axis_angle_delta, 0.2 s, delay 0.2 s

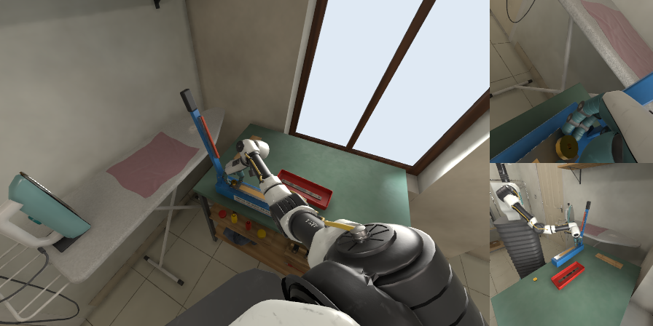R 542 -295 96, 0 0 -100, 57 82 0, 31, tips 15 24 125, 24 70 125, 7 70 125, -10 41 66, -21 39 59. Base. Head -33 46. Camera 59 -48 793, 58 -37 -72, -54 -84 0

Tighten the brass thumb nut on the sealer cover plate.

position: 0.2 0.1 0.2; rotation: 0.01 0.00 1.00 19.4; gripper: 3.1; thumb: 0.0 0.1 0.0; index: 0.0 0.0 0.0; middle: 0.0 0.0 0.0; ring: 0.0 0.0 0.0; little: 0.0 0.0 0.0
base: 0.0 0.0 0.0
